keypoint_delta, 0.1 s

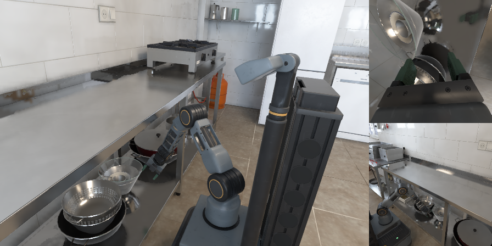R -151 807 1168, -47 86 18, 81 51 -28, 71. Camera 1031, 2 39 92, 100 -6 0

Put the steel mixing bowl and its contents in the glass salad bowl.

R512499489481489506519512492
